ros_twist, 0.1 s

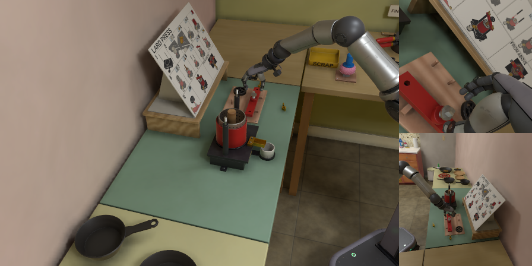R 273 -667 94, 0 0 -100, 70 -71 0, 46, tips 13 10 105, 20 69 106, 6 69 106, -8 34 56. Base. Camera 1021 376 943, -33 -69 -65, -88 46 -5

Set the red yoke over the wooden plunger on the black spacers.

twist: {linear: {x: -0.002, y: -0.001, z: -0.116}, angular: {x: 0.00, y: 0.00, z: 0.04}}
gripper: {position: 0.046}
thumb: {thumb_x: 0.000, thumb_y: 0.000, thumb_z: 0.000}
index: {index_x: 0.000, index_y: 0.000, index_z: 0.000}
middle: {middle_x: 0.000, middle_y: 0.000, middle_z: 0.000}
ring: {ring_x: 0.000, ring_y: 0.000, ring_z: 0.000}
cmd_vel: {linear: {x: 0.000, y: 0.000}, angular: {z: 0.00}}
